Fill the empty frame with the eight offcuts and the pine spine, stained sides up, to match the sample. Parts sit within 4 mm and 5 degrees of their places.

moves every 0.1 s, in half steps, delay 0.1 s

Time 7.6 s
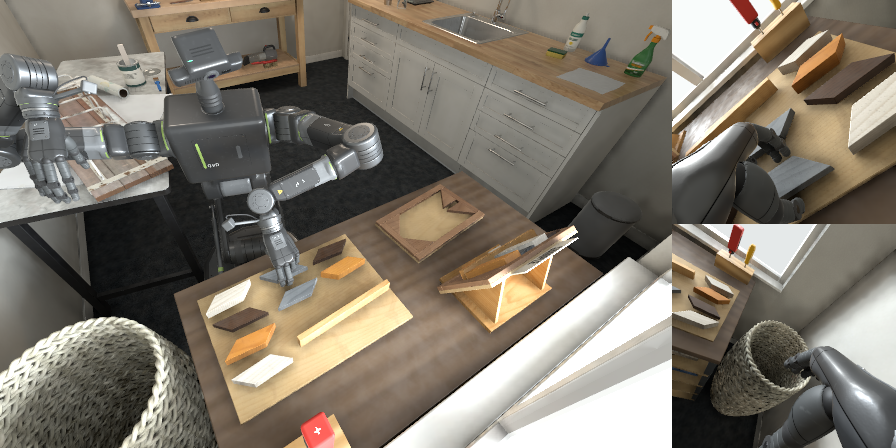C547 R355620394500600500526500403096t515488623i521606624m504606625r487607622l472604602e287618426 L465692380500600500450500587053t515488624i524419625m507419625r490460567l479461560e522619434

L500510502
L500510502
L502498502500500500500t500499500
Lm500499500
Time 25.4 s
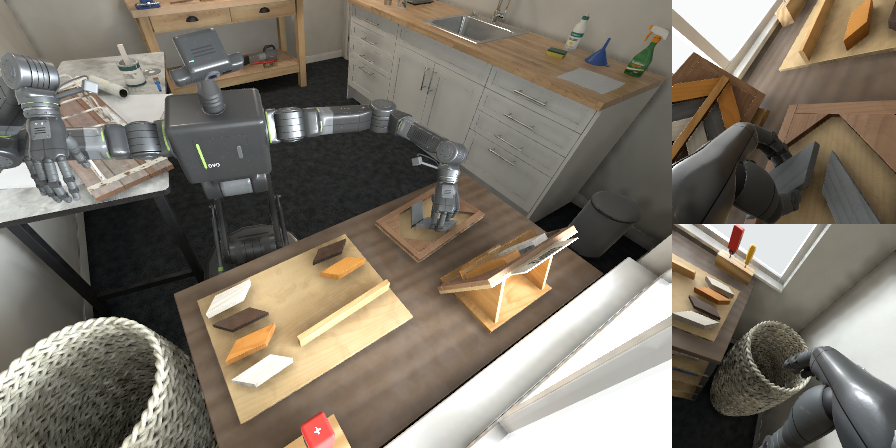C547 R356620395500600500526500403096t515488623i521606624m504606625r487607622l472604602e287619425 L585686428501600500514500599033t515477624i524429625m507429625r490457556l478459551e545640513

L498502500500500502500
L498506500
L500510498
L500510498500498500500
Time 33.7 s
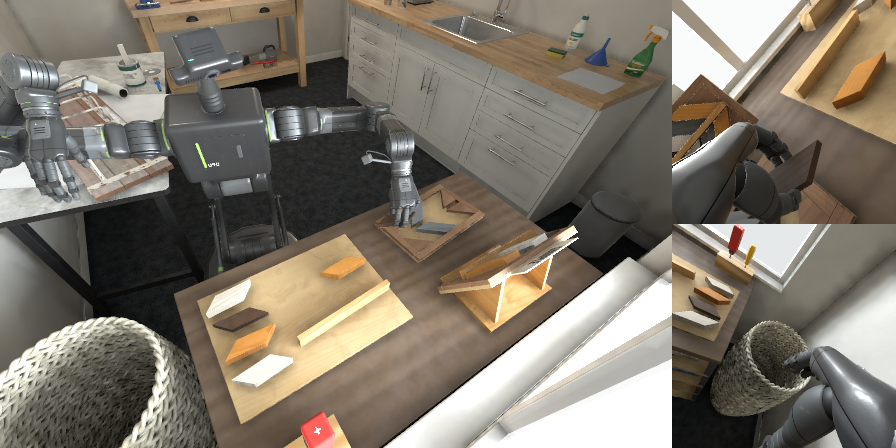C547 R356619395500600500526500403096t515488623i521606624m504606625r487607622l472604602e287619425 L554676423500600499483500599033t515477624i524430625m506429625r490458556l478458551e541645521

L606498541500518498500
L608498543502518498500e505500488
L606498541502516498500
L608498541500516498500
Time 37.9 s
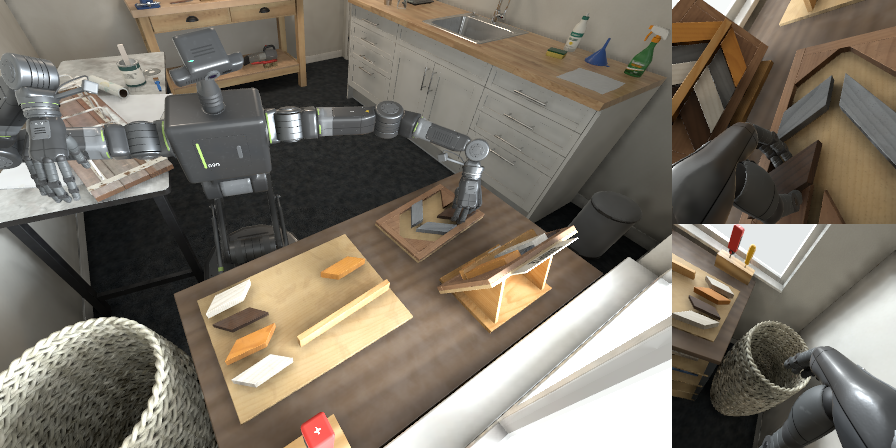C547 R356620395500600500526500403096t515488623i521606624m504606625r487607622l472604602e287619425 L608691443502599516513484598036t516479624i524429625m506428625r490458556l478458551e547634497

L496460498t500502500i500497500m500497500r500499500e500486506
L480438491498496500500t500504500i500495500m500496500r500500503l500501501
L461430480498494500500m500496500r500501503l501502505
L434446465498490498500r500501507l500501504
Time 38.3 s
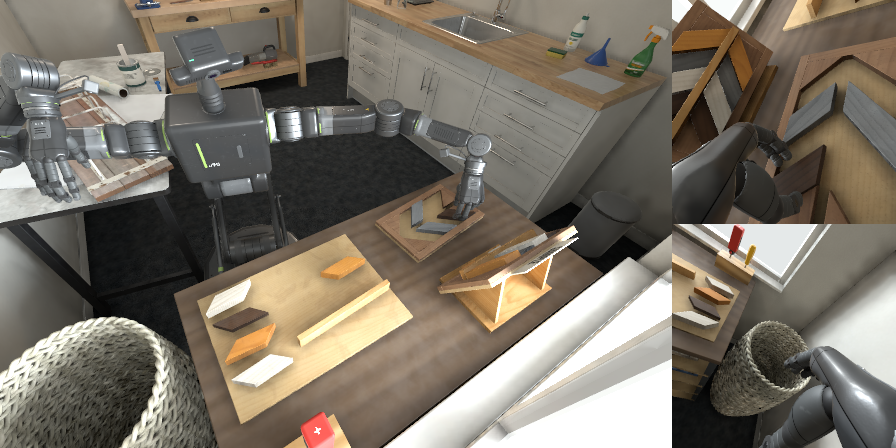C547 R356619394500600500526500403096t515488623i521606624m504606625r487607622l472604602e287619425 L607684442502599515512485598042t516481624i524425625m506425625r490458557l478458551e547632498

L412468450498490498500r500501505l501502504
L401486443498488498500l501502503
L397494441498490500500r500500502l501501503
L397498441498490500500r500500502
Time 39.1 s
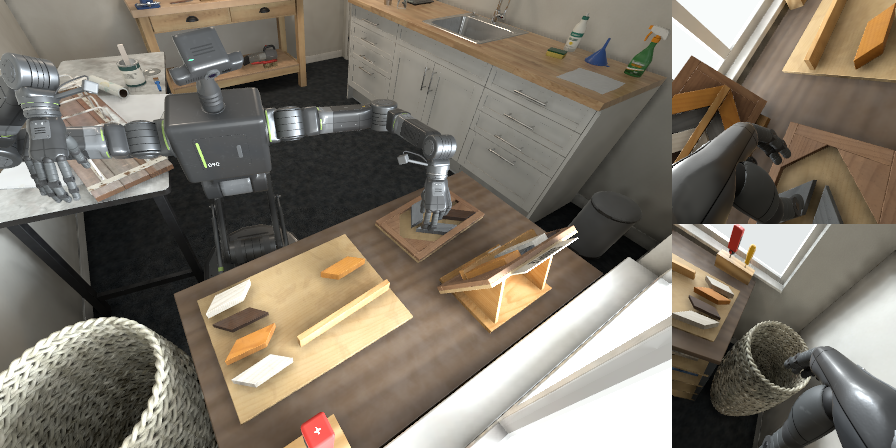C547 R356620395500600500526500403096t515488623i521606624m504606625r487607622l472604602e287619425 L569677420502599512496488599046t515484624i524422625m506422625r490460565l479461559e545637510

L397498441498488500500
L397498439498490500500
L399498441498490500500e508474454
Re500498504 L397498441496488500500e505464446
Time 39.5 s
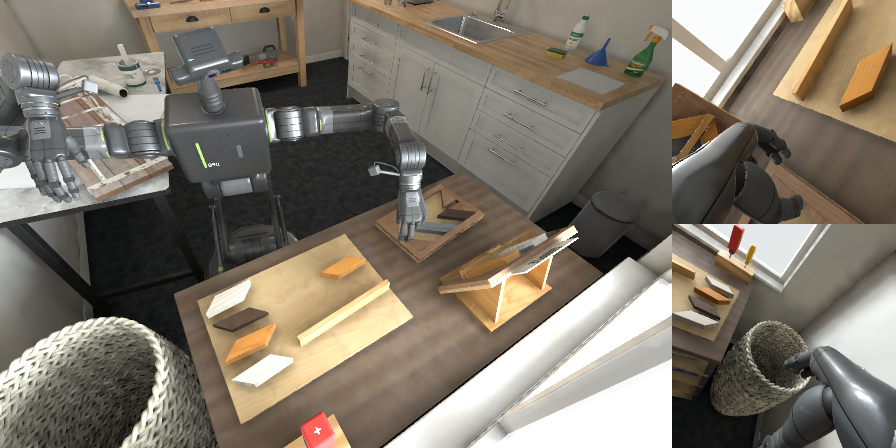C547 R356620395500600500526500403096t515488623i521606624m504606625r487607622l472604602e287619425 L552677410502599511490489599046t515484624i524422625m506422625r490460566l479461559e546635505

L397498441496488500500e501458438
L399498441496488500500e499456428
L397498441496490500500
L397496441496490500500
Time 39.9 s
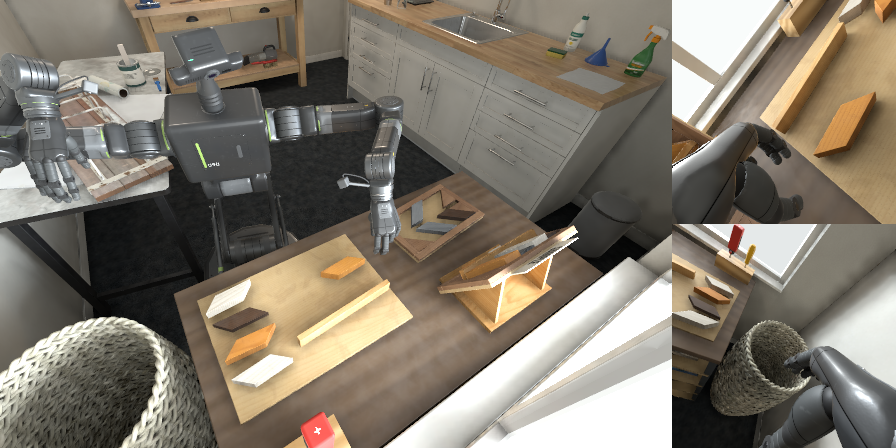C547 R356620395500600500526500403096t515488623i521606624m504606625r487607622l472604602e287619425 L531677398501600509482491598046t515484624i524422625m506422625r490460566l479461559e547627493

L399496441496488500500
L397498441496488500500e473454397
L397498441496488500500e463456392
L401498443498490502500e457464396
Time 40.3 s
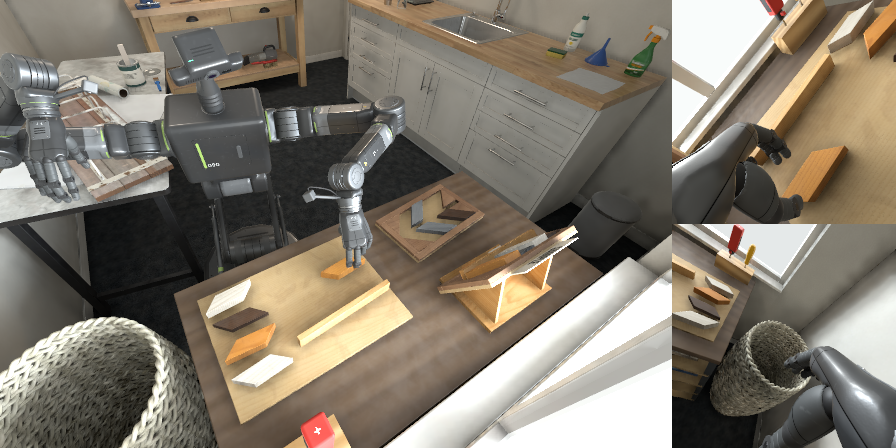C547 R356620394500600500526500403096t515488623i521606624m504606625r487607622l472604602e287618425 L511677385501600507474493596046t515484624i524422625m506422625r490460566l479461559e544619474

L401498443498490502500e449470395
L401496443496488500500e441474397
L399496443496488500500e433478399
L399498443496490500500e427482404
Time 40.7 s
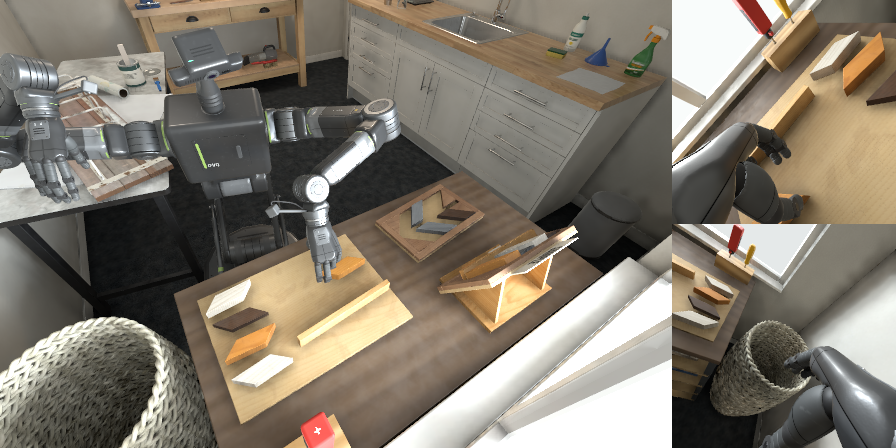C547 R355620394500600500526500403096t515488623i521606624m504606625r487607622l472604602e287619425 L488677372501600506466495594046t515484624i524422625m506422625r490460566l479461559e530611448

L399498441496490500500e416486406
L399498443496490500500e414492414
L401498443496488502500e410496420
L401496443496488502500
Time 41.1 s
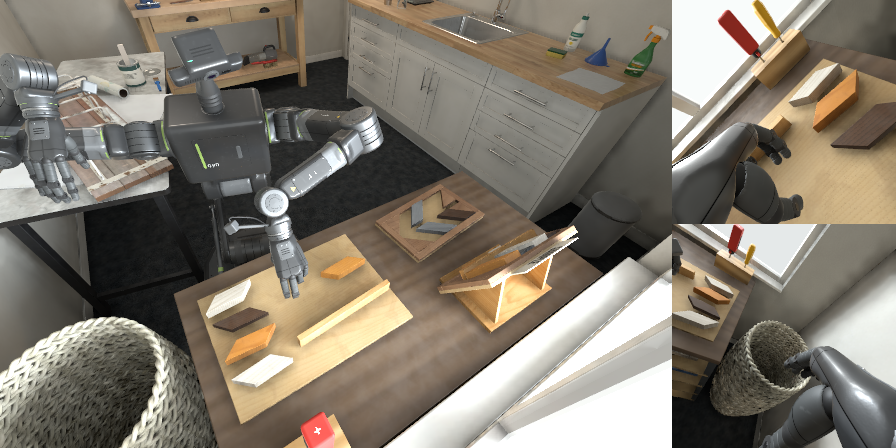C547 R355620394500600500526500403096t515488623i521606624m504606625r487607622l472604602e287619425 L470677361501600504460496592046t515484624i524422625m506422625r490460566l479461559e518609434

L403498445496490500500
L408506450496490500500
L420514454496492500500
L444528467496492500500e436524467
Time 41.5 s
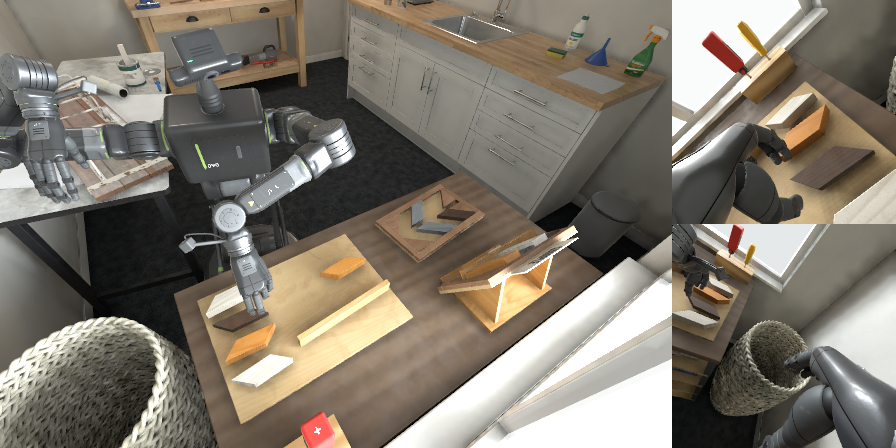C547 R355620394500600500526500403096t515488623i521606624m504606625r487607622l472604602e287618425 L450677350500600502453498588046t515484624i524422625m506422625r490460566l479461559e499610421

L467538482496494500500e455520478
L486536493
L496528500
L500514502
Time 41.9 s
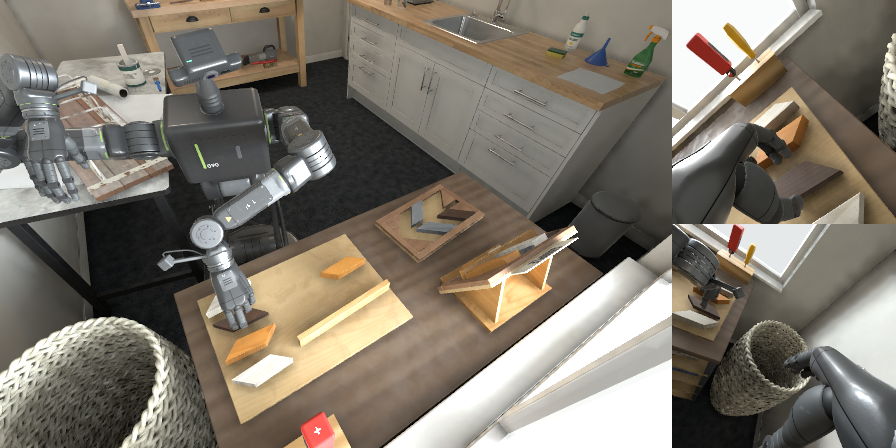C547 R355620394500600500526500403096t515488623i521606624m504606625r487607622l472604602e287618425 L442684345500600501450500586046t515484624i524422625m506422625r490460566l479461559e489615415

L502504502
hold
hold
hold
hold
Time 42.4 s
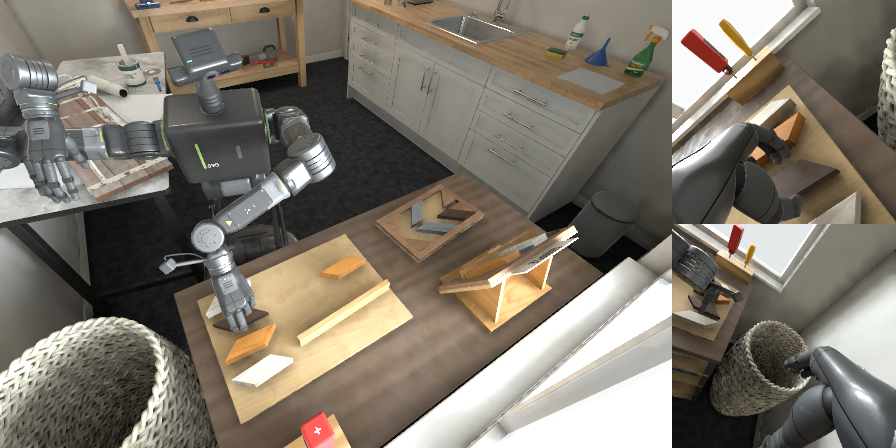C547 R355620394500600500526500403096t515488623i521606624m504606625r487607622l472604602e287618425 L442686344500600500450500586046t515484624i524422625m506422625r490460566l479461559e489616415

L504498504
hold
L504498504
hold
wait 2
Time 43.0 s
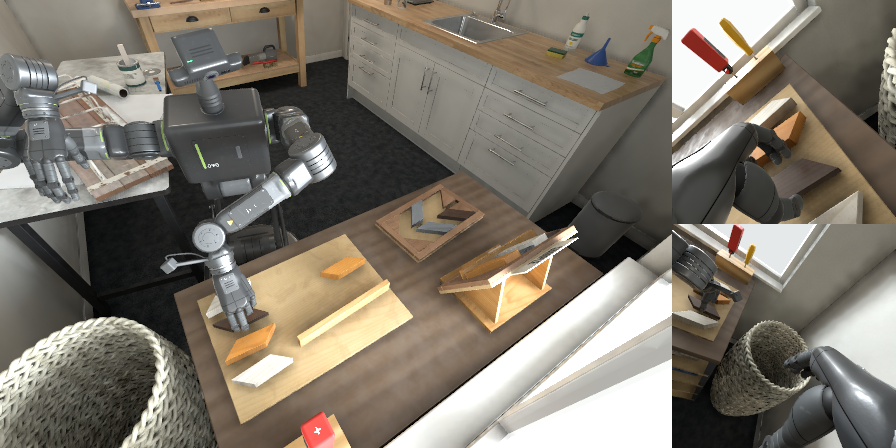C547 R355620394500600500526500403096t515488623i521606624m504606625r487607622l472604602e287618425 L442686345500600500450500586046t515484624i524422625m506422625r490460566l479461559e489616415

L500508502
L500520502
L500524502
L502518502
L502508502
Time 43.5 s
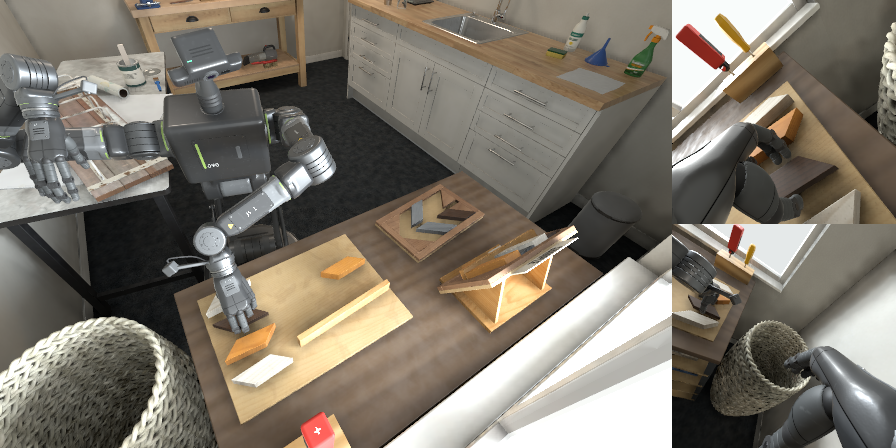C547 R355620394500600500526500403096t515488623i521606624m504606625r487607622l472604602e287618425 L442690345500600500450500586046t515484624i524422625m506422625r490460566l479461559e489618414

L502502502
hold
hold
Lt500495500i500505500m500505500
L502498502498498502500
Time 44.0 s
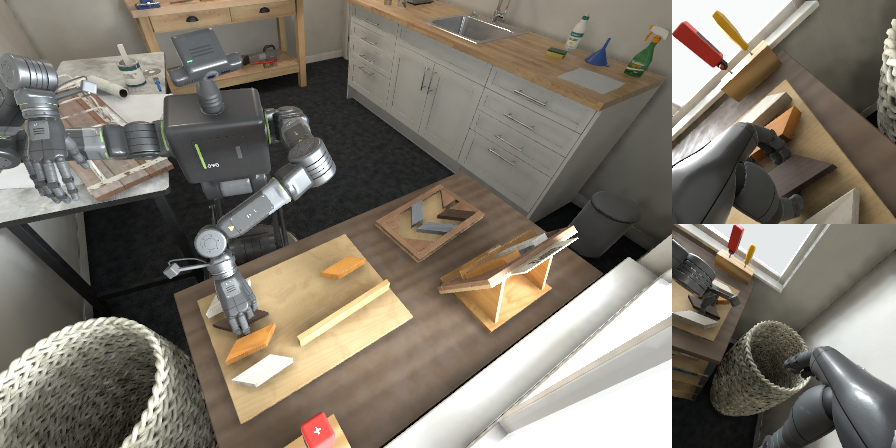C547 R355620394500600500526500403096t515488623i521606624m504606625r487607622l472604602e287618425 L442691345500600500450500586046t515484624i524422625m506422625r490460566l479461559e489619414

Li500505500m500505500
Lt500496500i500505500m500505500
L500498502i500505500m500505500
Lt500498500i500501500m500501500
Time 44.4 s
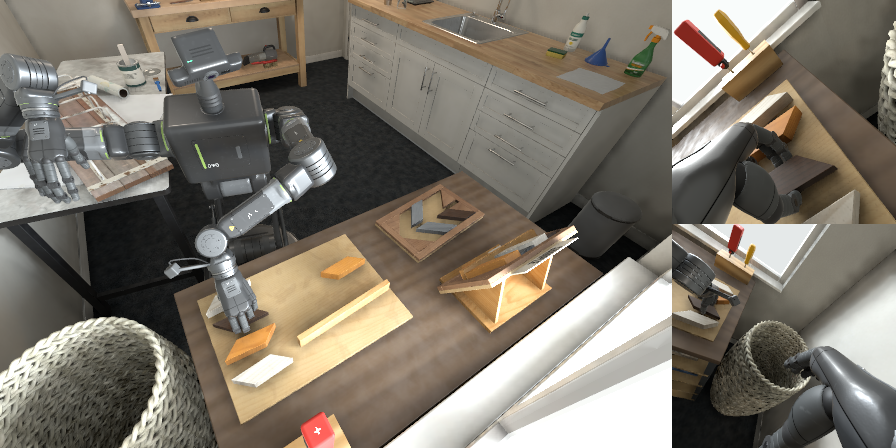C547 R355620394500600500526500403096t515488623i521606624m504606625r487607622l472604602e287618425 L442691345500600499449500586036t515479624i524429626m506429626r490460566l479461559e489619414

Lt501491498i499503499m500503498r500500498l500500499
L502496502t502484496i499506498m500506497r500500497l501500497
L502480502t502483496i499508498m500507497
L504462502t501483496i499509498m500509498r500500497l501499497
L510440508500498500500r500500497e505462512
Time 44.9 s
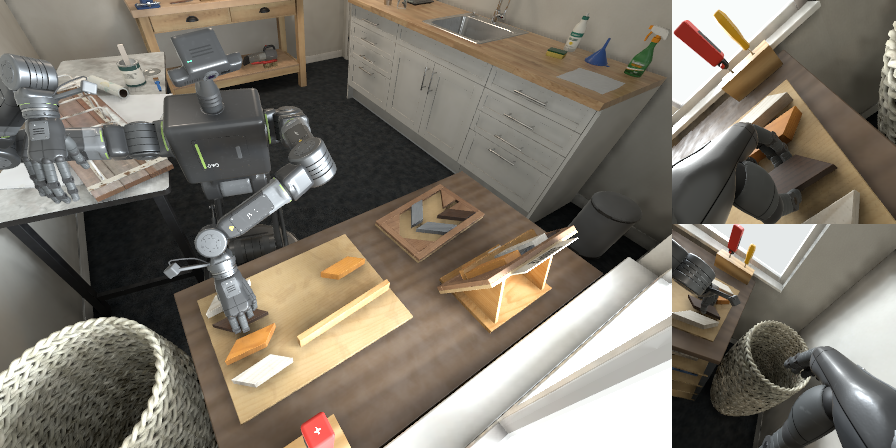C547 R355620394500600500526500403096t515488623i521606624m504606625r487607622l472604602e287618425 L442690345500600500449500586033t515477624i524429625m506429625r490460563l479461557e489618414

L521428517500494500500r500500497l500500498
L548432536500490500500r500500497l500500498
L576450554500486500500
L593470565500484500500r500499497l500499498
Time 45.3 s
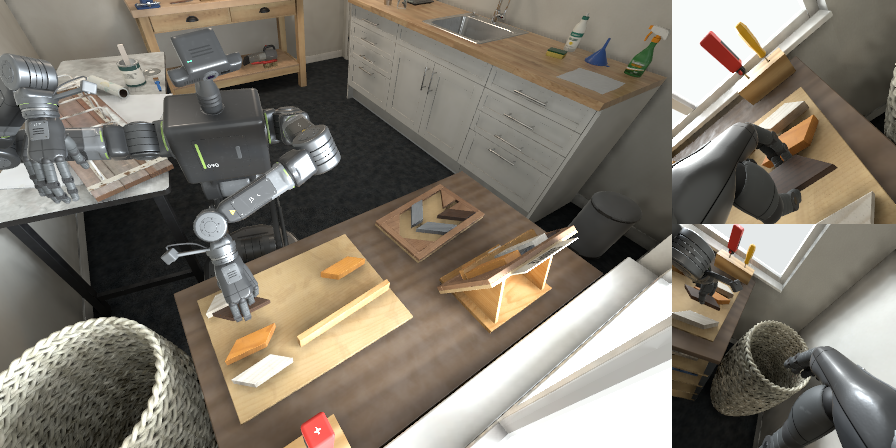C547 R355620394500600500526500403096t515488623i521606624m504606625r487607622l472604602e287618425 L446678348500600499446500584033t515477624i524429625m506429625r490460560l479460554e493611418

L597484569500484500500e579478554
L599492571502484500500e575480558
L599492571502484500500r499499499l500499499
L601494573502484500500
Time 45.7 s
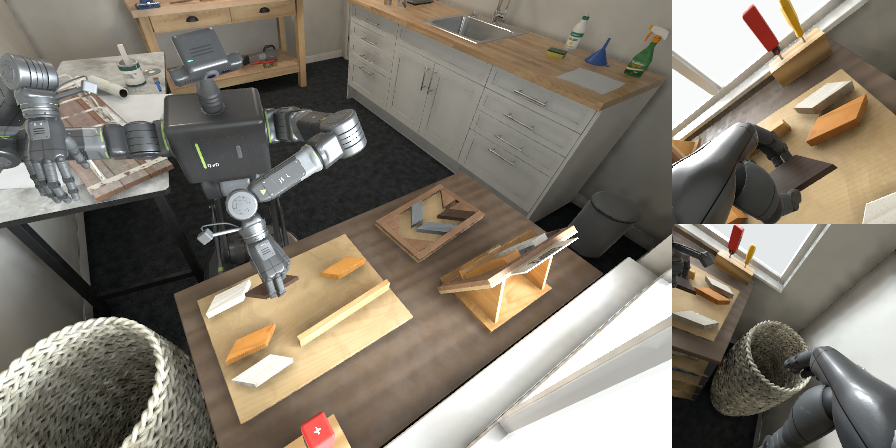C547 R355620394500600500526500403096t515488623i521606624m504606625r487607622l472604602e287618425 L465674361500600499437501578033t515477624i524429625m506429625r491459557l479460552e510606429

L599494571500484500500
L599496571500484500500r500499499l500499499e570504577
L599496571502484498500e564504581
L599498573502484498500e562510587
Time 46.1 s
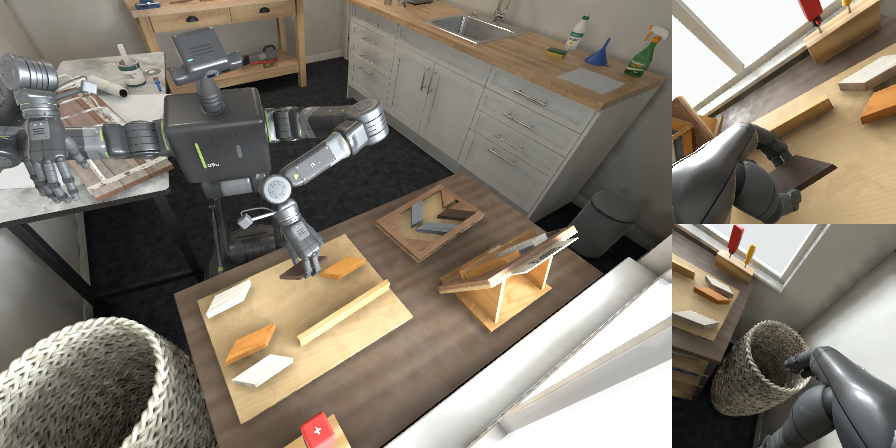C547 R355620394500600500526500403096t515488623i521606624m504606625r487607622l472604602e287618426 L485673375499600499429500570033t515477624i524429625m506429625r490458557l478458551e525606444

L599498573500484500500e558516593
L599498573500484500500
L597498571502486500500
L597498571502484500500
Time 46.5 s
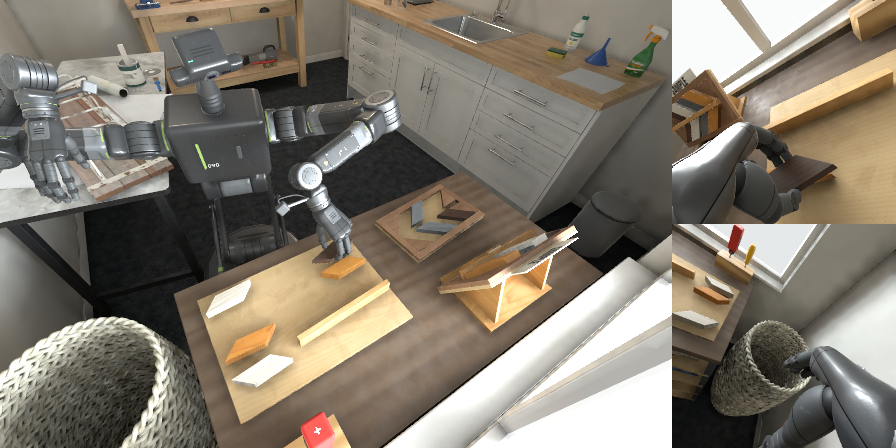C547 R355620394500600500526500403096t515488623i521606624m504606625r487607622l472604602e287619425 L504673389500600499422500562033t515477624i524429625m506429625r490458556l478458551e538609463

L597498571500484500500e533540602
L595498573500484498500e529558602
L595498575500484498500
L597500575502484498500
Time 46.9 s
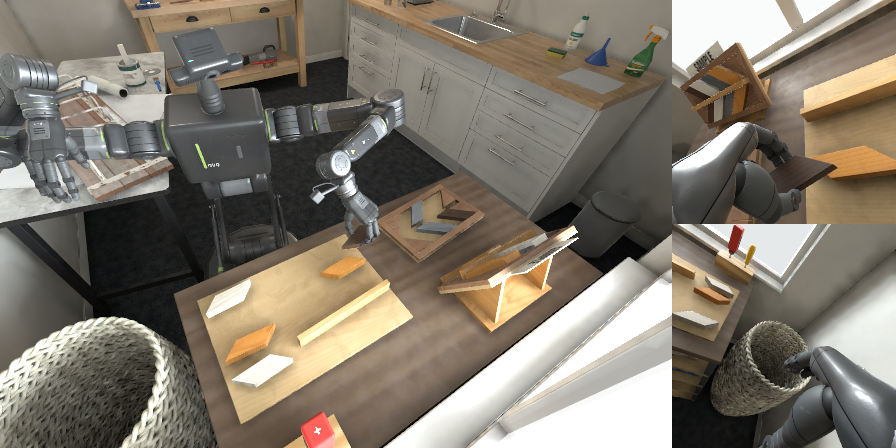C547 R356620394500600500526500403096t515488623i521606624m504606625r487607622l472604602e287618425 L523673403500600499416500554033t515477624i524429625m506429625r490458556l478458551e545618484

L597498571500484500500
L597498573500484500500
L595498573500484500500
L595498573502484498500
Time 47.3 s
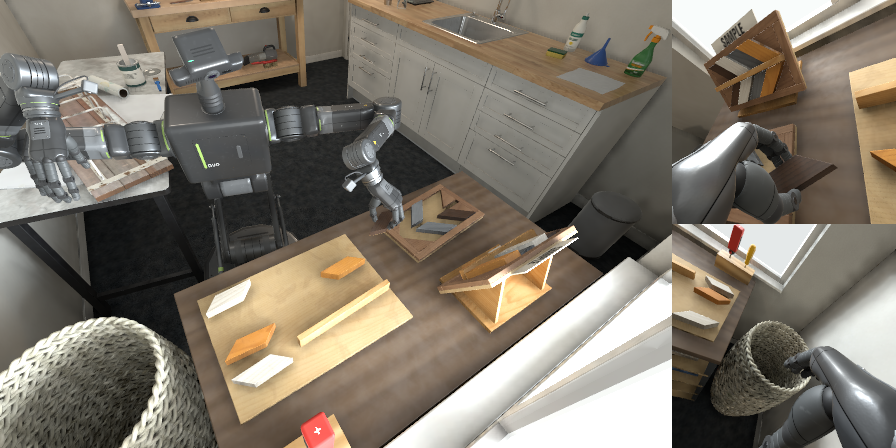C547 R356620394500600500526500403096t515488623i521606624m504606625r487607622l472604602e287619425 L543673417499600499410500544033t515477624i524429625m506429625r490458556l478458551e547633503

L595500573502484498500
L595502573500484498500e477556557
L595502571500484500500e478552549
L595504571500484500500e478544541
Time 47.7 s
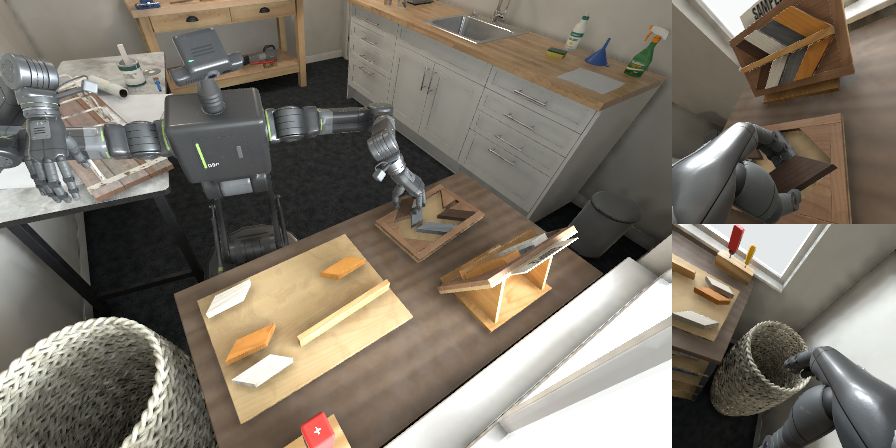C547 R356620395500600500526500403096t515488623i521606624m504606625r487607622l472604602e287619425 L562673432500600499406500534033t515477624i524429625m506429625r490458556l478458551e543645517

L593504571500484498500e480532533
L593506573500484498500e480528531
L589506570500484498500e485522521
L581512562500486498500e487518517
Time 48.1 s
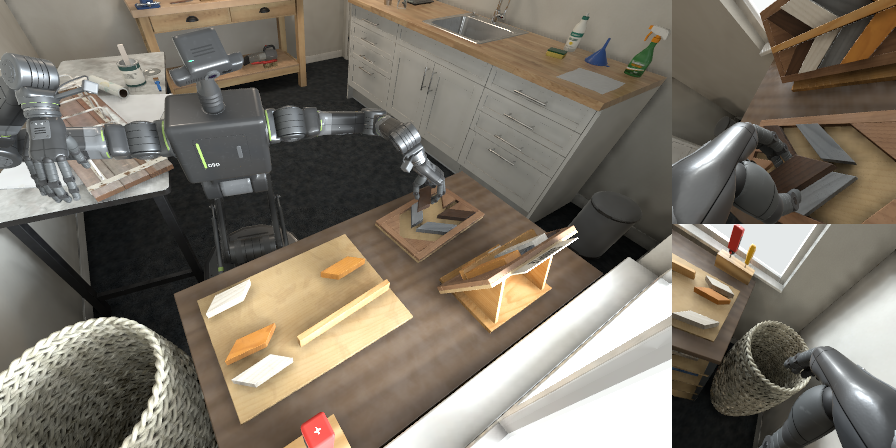C547 R356620395500600500526500403096t515488623i521606624m504606625r487607622l472604602e287619425 L581675446499600500403500524033t515477624i524429625m506429625r490458556l478458551e539652525

L568524553502488498500
L546534534500490498500
L527540521500492498500
L510536508
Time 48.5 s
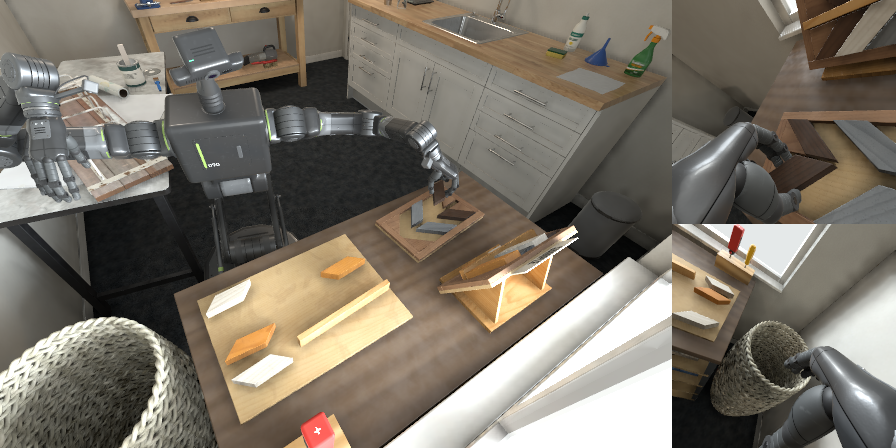C547 R356619395500600500526500403096t515488623i521606624m504606625r487607622l472604602e287619425 L595679457500600500401500515033t515477624i524429625m506429625r490458556l478458551e536655528

L502526502
L498512498500500500500t500484497r500499500
hold
hold
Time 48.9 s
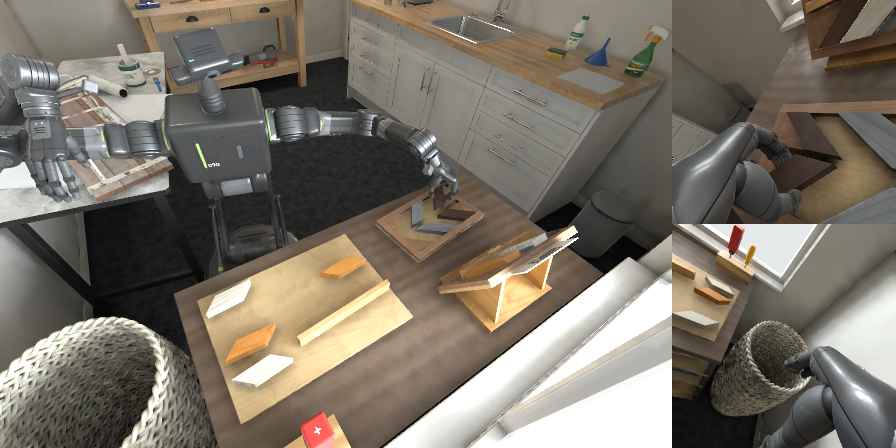C547 R356619395500600500526500403096t515488623i521606624m504606625r487607622l472604602e287619425 L596685458500600500401500513033t515478624i524429625m506429625r490458556l478458551e535656530

hold
L498498500
hold
L498500500500500498500
L496504498502498492500
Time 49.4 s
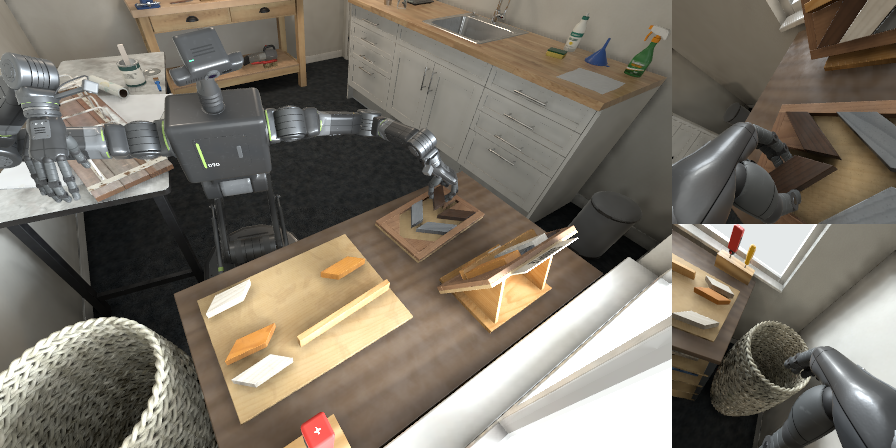C547 R356619395500600500526500403096t515488623i521606624m504606625r487607622l472604602e287619425 L596685458500600500401500513033t514478624i524430625m506429625r490457556l478458551e535656530

L494508498503498488500
L494510498503498486500e494510506
L496512500501498488500
L496510500499498486500
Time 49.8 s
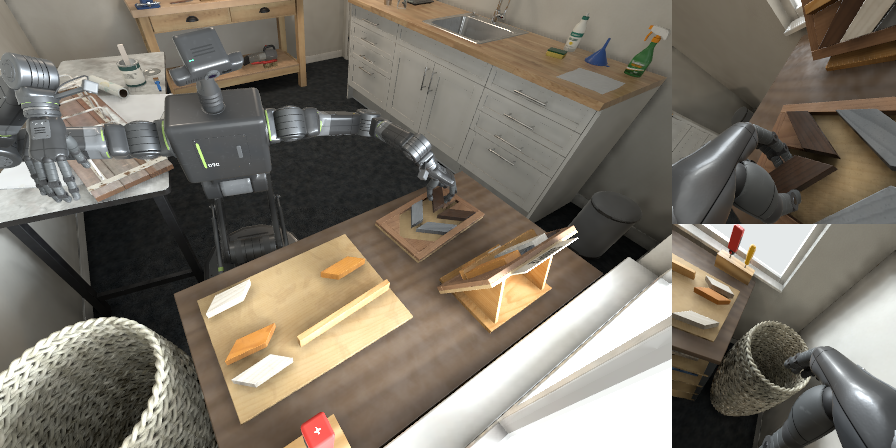C547 R356619395500600500526500403096t515488623i521606624m504606625r487607622l472604602e287619425 L596687458508600501401508512033t514478624i524430625m506429625r490457556l478458551e535657531

L496510502498500490500
L498510502500500494500
L500506504
L504504506
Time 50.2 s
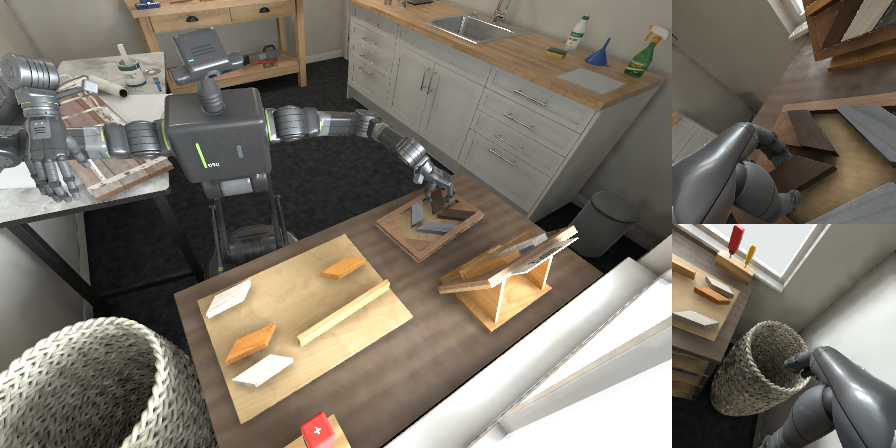C547 R356619395500600500526500403096t515488623i521606624m504606625r487607622l472604602e287619425 L596690458514599501402514512033t514478624i524430625m506429625r490457556l478458551e533659532

L504500506
L502500504
L500500502t502483496i500507499m499509497
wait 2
Lt501491498i499504499m500504498
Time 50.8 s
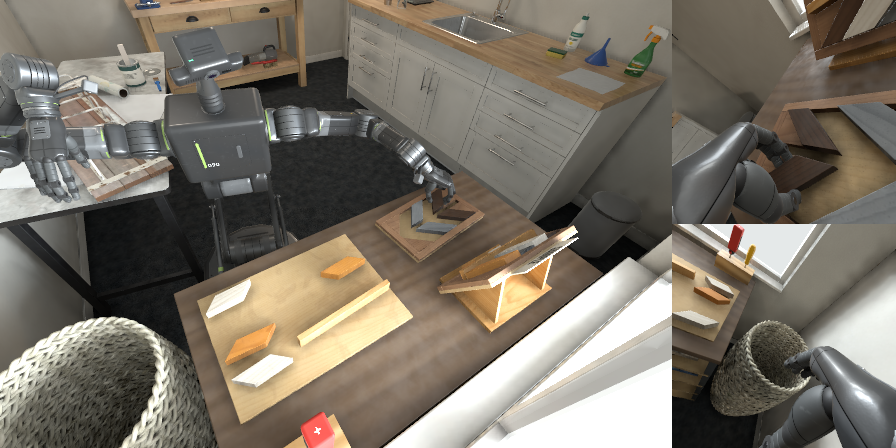C547 R356620395500600500526500403096t515488623i521606624m504606625r487607622l472604602e287619425 L597690459514599501402514512033t515478624i524430625m506429625r490457556l478458551e533659533

L500500502t499500500i499500500m501500500
L500500504t500501500i500499500m500499500
L500498504t500501500i500498500m500499500
L500482502t500502500i500498500m500498500
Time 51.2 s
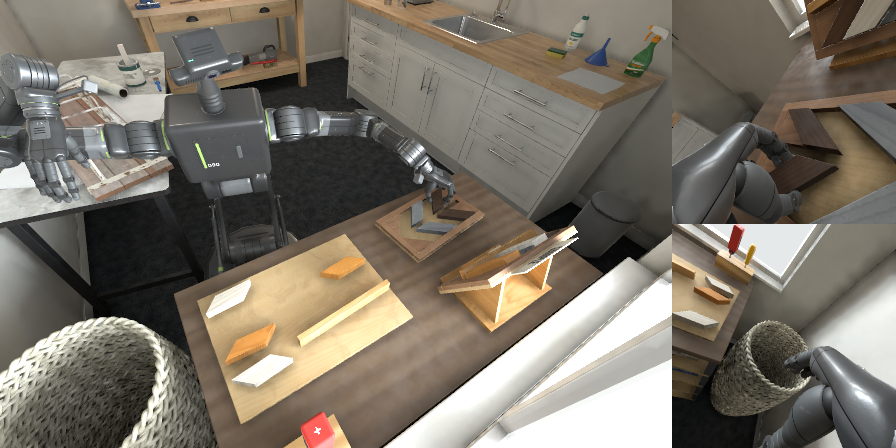C547 R356620395500600500526500403096t515488623i521606624m504606625r487607622l472604602e287619425 L597690460514599501402514512036t515480624i524428625m507428625r490457556l478458551e532659533

L496462498t500503500i500497500m500497500
L485440485500508500500t500508500i500492500m500492500r500502503l500502503e509494488
L469434472502514502500t500508500i500491500m500491500r500503504l500501503e511494486
L446446451502520502500m500494500r500502506l501502505e515488481
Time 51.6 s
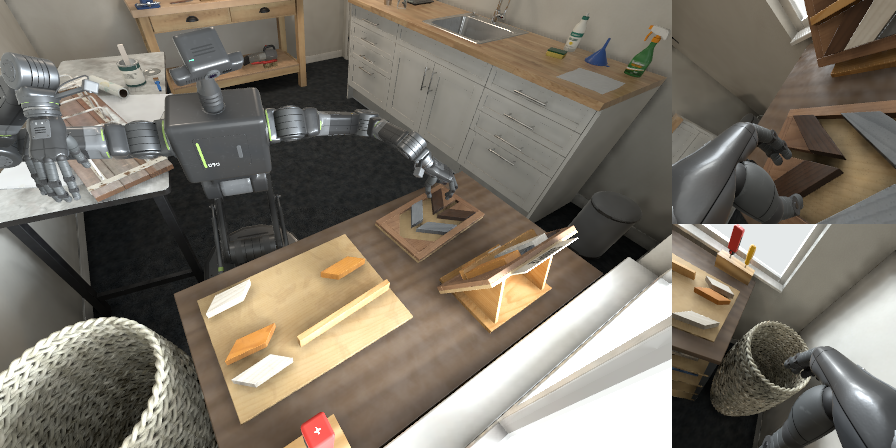C547 R356619395500600500526500403096t515488623i521606624m504606625r487607622l472604602e287619425 L595683458513599500402513515048t515485624i524422625m506422625r490458558l478459552e533658533

L423468434504522502500l500501503e519480477
L411486426504522504500l500500503e521476473
L410494422502524504500r500500502l500500503e521476471
L412496422502524504500r500500502l500500502
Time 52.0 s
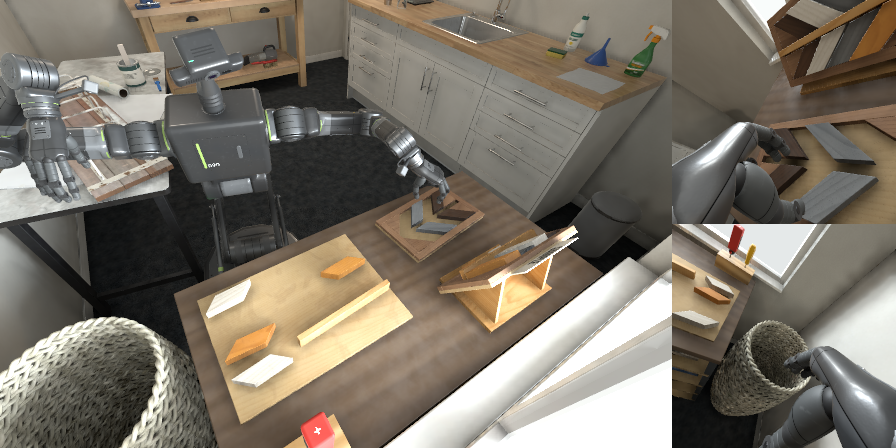C547 R356620395500600500526500403096t515488623i521606624m504606625r487607622l472604602e287619425 L580677446512599501405511529056t515489624i524418625m507418625r490460563l478460557e537655528

L410498422502524504500r500500502
L410500424502524504500r500500502l501500501
L410500424502524504500
L410498424502524506500
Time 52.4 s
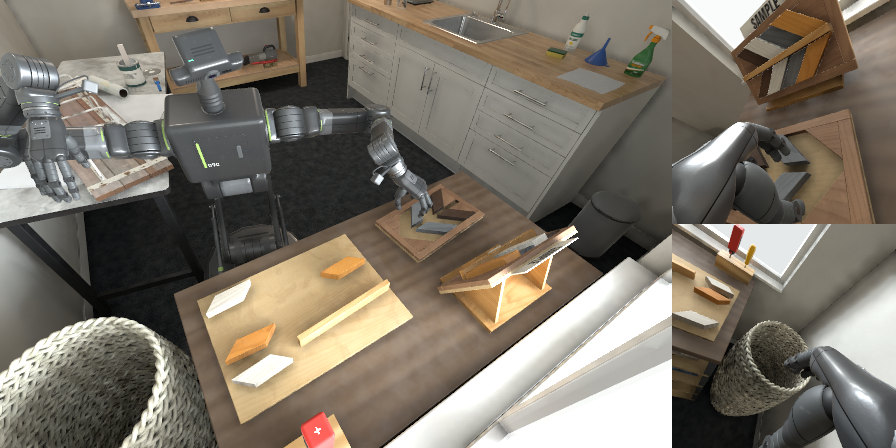C547 R356620395500600500526500403096t515488623i521606624m504606625r487607622l472604602e287619425 L562677430510600500411509544056t515489624i524418625m507418625r490460565l478460559e542647520

L412498424502522506500l500501501
L410498424500524506500
L410498424500524504500
L412498424500522504500e506438414
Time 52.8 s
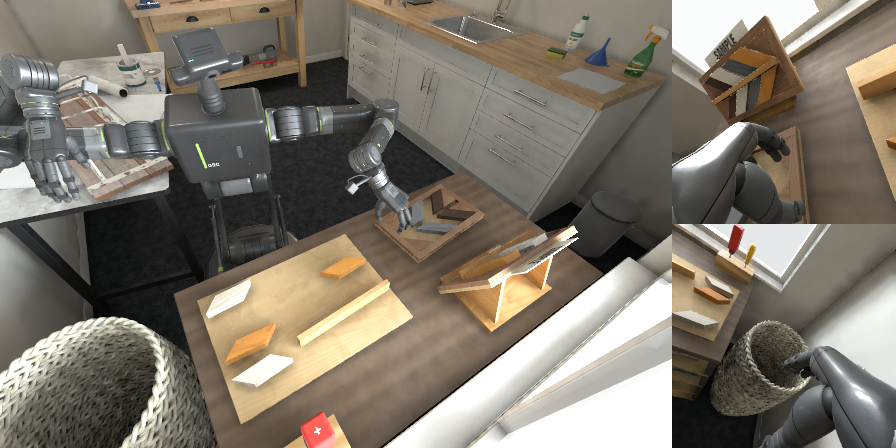C547 R356620395500600500526500403096t515488623i521606624m504606625r487607622l472604602e287619425 L544677415506600500419505558056t515489624i524418625m507418625r490460566l479461560e546636507

L412498424500522504500e499434406
L412496424500524506500e492436408
L411498426502524506500
L415498430500522506500
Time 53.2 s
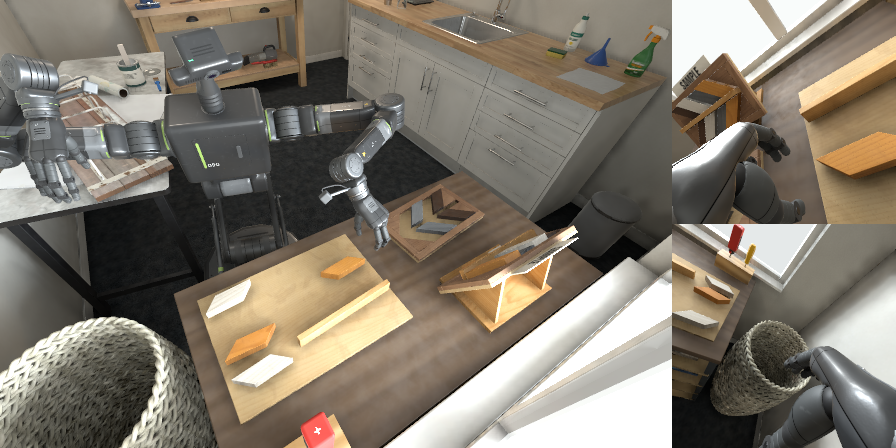C547 R356620394500600500526500403096t515488623i521606624m504606625r487607622l472604602e287619425 L527677400503600500429503570056t515489624i524418625m507418625r490460566l479461560e547624489

L425506436500520504500
L440514451500516504500
L458524464500514504500
L475528481
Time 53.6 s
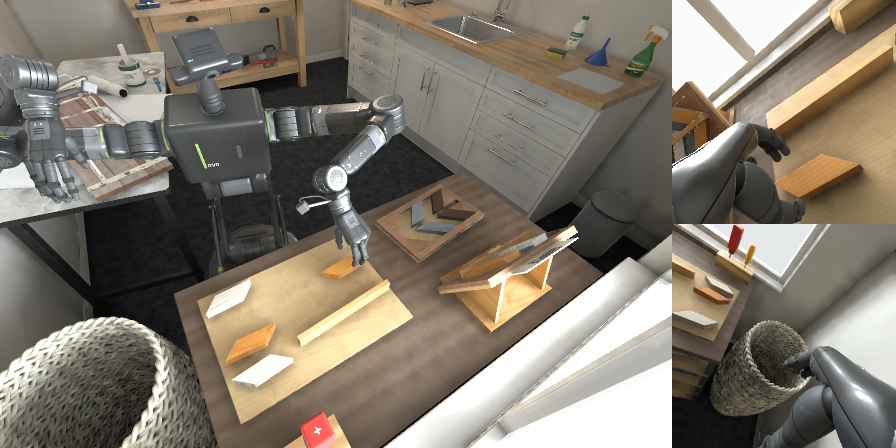C547 R355620394500600500526500403096t515488623i521606624m504606625r487607622l472604602e287618425 L512679388501600501438500579056t515489624i524418625m507418625r490460566l479461560e543617472

L492526494
L500514502
L500504504
hold
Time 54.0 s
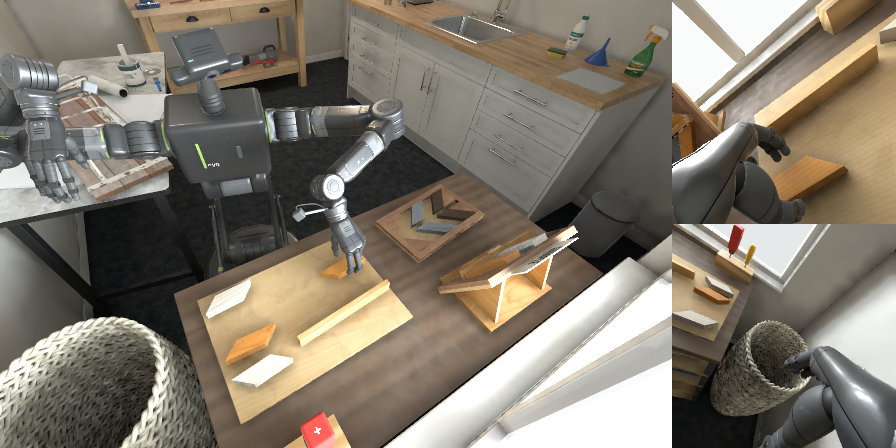C547 R356620394500600500526500403096t515488623i521606624m504606625r487607622l472604602e287619425 L510684386500600501440499580056t515489624i524418625m507418625r490460566l479461560e542618468

L500498502
hold
L500506502t500494500i500506500m500506500e498496498
L500518502498500500500t500489500i500511500m500511500e500500498
L500522502t500488500i500512500m500512500
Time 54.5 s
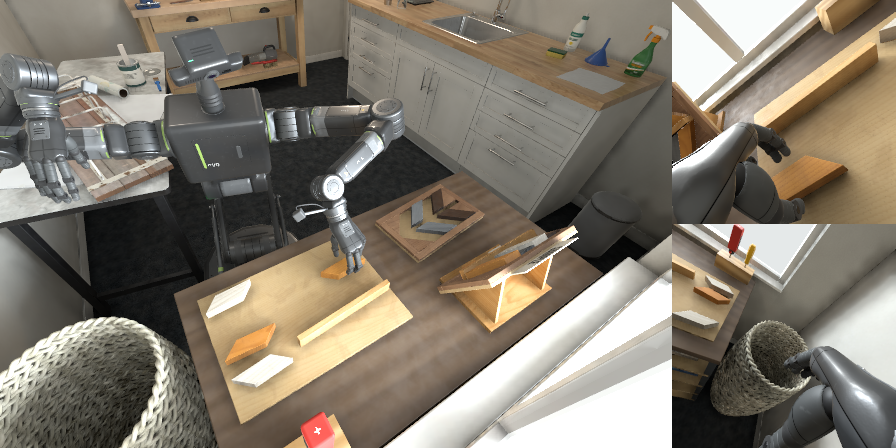C547 R355620394500600500526500403096t515488623i521606624m504606625r487607622l472604602e287619425 L510685386500600500440500580050t515486624i524421625m506421625r490460566l479461560e542618468

L500520502t500490500i499505500m500505500
L500514502t500497500i499505500m500501500
Lt501498499i499503499m500503499
Lt501491498i500506499m500507498r500500498l500499498
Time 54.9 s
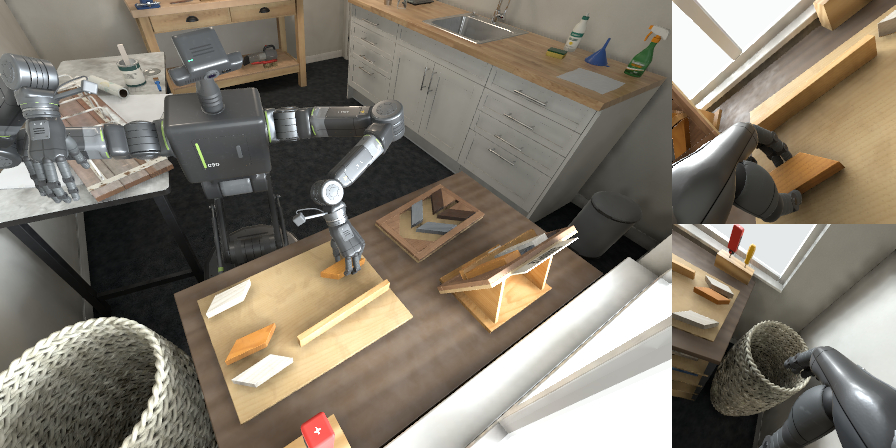C547 R355620394500600500526500403096t515488623i521606624m504606625r487607622l472604602e287618425 L510689386500600500440500580035t515479625i524429626m507428626r490460566l479461560e542619467

Lt502484496i499508498m499509497r500500497l501500497
Lt501483496l501499497
Lt501482496i499509498m499509497r500500497l501499497
Lt501483496r500500497
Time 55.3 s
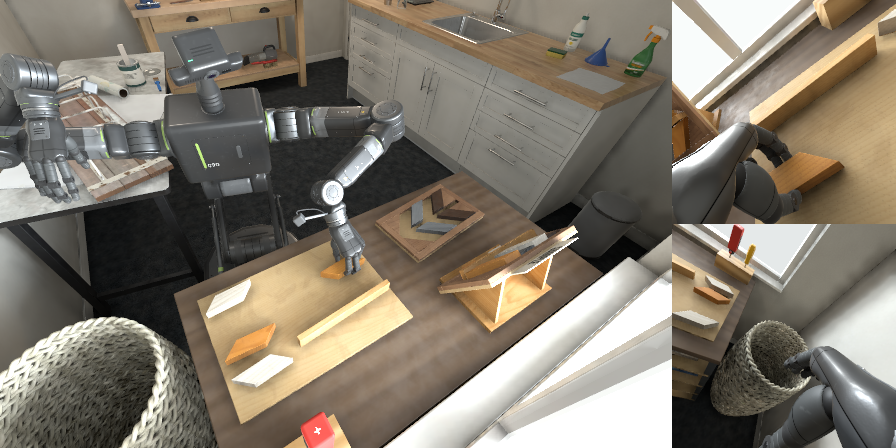C547 R355620394500600500526500403096t515488623i521606624m504606625r487607622l472604602e287618425 L510689386500600500441500580033t515478624i523430625m506430625r490460563l479460557e542620467

Lr500500497l500500498
L500490502r500500497l500500498
L500478502
L502458502500498500500r500499497l500499498
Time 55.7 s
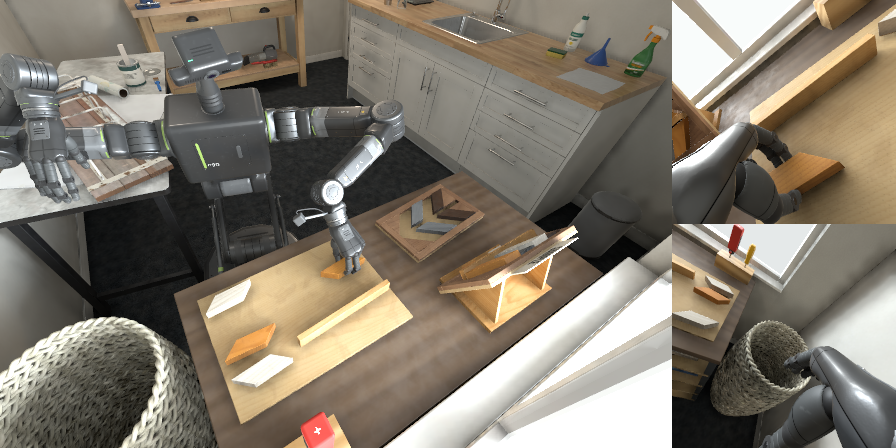C547 R356620394500600500526500403096t515488623i521606624m504606625r487607622l472604602e287618425 L510688386500600500440500580033t515478624i524430625m506430625r490460559l479460554e542620468

L506442506500496500500
L521436521500488500500
L540438540500478500500r499499499l500499498e510490549
L559456557500472500500e513502563
